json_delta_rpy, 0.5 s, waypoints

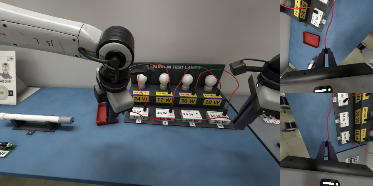R 500 -222 156, 20 -3 -98, 96 -20 20, 12. L 440 185 153, 24 28 -93, -66 -66 -36, 12. Base. Camera 157 20 452, 82 19 -55, 22 -97 0

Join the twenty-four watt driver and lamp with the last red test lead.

{"right": {"position": {"x": 53.4, "y": 19.9, "z": 21.6}, "rotation": {"roll": 23.3, "pitch": -6.1, "yaw": -13.0}, "grip": 0.00}, "left": {"position": {"x": 67.5, "y": -68.4, "z": 28.3}, "rotation": {"roll": -16.1, "pitch": -20.7, "yaw": 24.4}, "grip": 0.00}, "base": {"forward": 0.0, "left": 0.1, "turn_left": 0.0}}
